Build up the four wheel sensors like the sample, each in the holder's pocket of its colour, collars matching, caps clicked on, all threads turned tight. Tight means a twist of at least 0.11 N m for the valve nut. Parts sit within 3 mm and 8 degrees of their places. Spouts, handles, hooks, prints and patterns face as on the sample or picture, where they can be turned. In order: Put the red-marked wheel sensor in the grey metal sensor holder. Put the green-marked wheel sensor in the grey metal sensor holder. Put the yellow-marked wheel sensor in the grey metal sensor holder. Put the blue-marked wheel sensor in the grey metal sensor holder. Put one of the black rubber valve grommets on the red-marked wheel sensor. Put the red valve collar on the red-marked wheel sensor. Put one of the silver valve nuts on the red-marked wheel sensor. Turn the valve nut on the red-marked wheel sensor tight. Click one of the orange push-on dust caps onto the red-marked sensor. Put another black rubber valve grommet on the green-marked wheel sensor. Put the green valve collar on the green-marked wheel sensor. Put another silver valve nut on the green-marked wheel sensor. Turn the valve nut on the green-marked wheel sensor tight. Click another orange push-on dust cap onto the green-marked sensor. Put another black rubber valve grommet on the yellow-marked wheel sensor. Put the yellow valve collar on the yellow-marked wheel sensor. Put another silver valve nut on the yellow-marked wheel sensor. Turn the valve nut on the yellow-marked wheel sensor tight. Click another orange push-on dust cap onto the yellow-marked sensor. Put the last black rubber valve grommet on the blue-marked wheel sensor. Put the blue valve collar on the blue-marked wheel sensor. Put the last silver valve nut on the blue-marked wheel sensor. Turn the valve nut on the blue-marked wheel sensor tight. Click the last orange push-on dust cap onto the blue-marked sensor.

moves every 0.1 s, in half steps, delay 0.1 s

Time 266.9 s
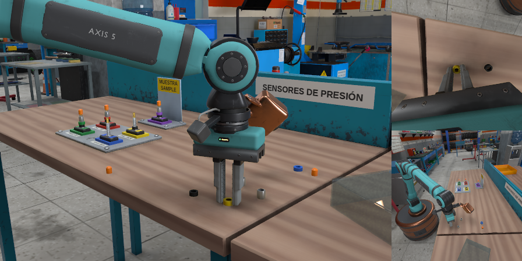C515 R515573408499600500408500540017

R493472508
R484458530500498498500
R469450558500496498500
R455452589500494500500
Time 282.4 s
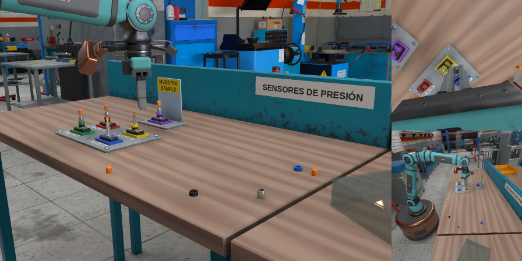C515 R465550510500600500524500403012

R465498546500476502500
R476504532500482502500
R486508519
R491510508
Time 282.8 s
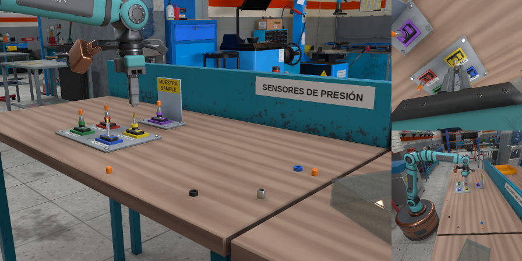C515 R459550519500600500537500407012

R496506501
R498502498
hold
hold
hold
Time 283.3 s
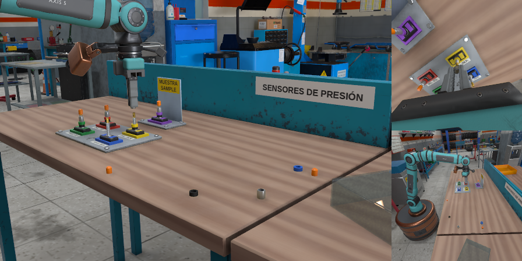C515 R458552520500600500538500407012

hold
R499498496
hold
hold
R499496496
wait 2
R500506498
R500514498
R500524498
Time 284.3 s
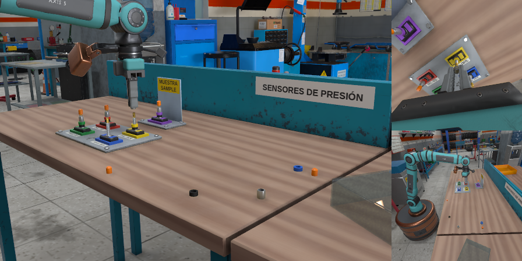C515 R458552519500600500538500407012

R500530498
R499534496
R500536498
R500530498
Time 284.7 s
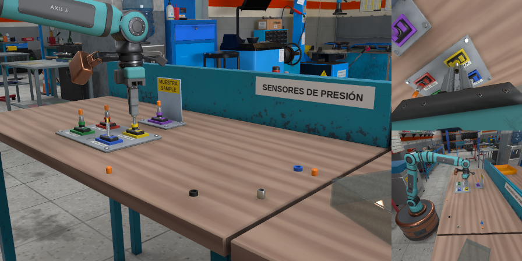C515 R458558519500600500538500407012

R498522498
hold
hold
R500502498500498500500
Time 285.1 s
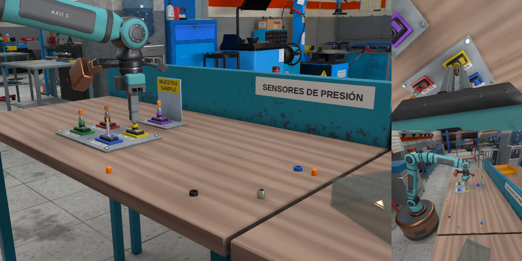C515 R458562519500600500538500407012

hold
hold
R498502498500546500500
R498502498500592500500
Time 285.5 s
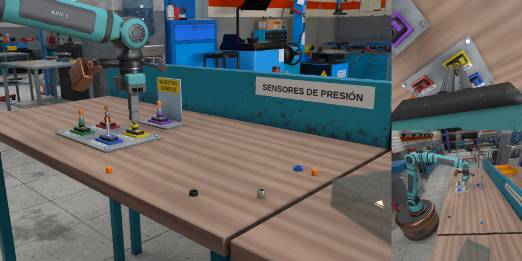C515 R458562519500600500538500407012

R498502498500626500500
R500502498502634500500
R500502498502636500500
R500502498502636500500
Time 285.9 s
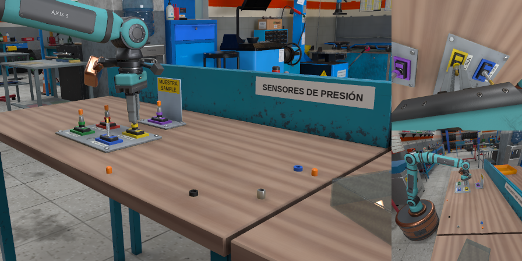C515 R458562519500600499476500403012

R500502498500636500500
R499502496500636500500
R497500496500636500500
R497500496500636498500
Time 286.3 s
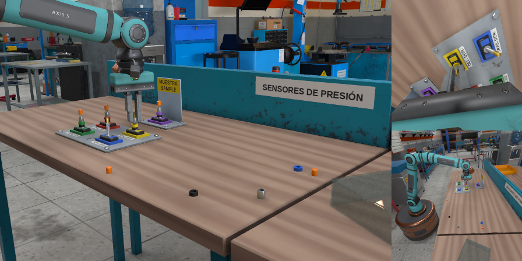C515 R458562519499600500408499462012

R497500496500636498500
R498500498500636500500
R497500496500636500500
R499500496500636500500
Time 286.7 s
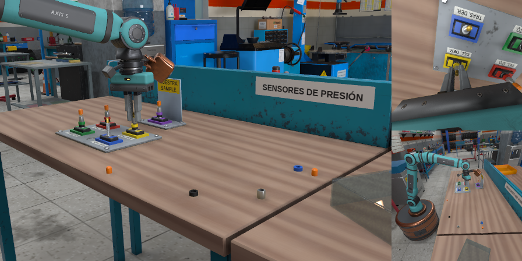C515 R458562519500600500410500543012

R497500496498636500500
R497500496498636500500
R498500498498636500500
R498500498498636500500
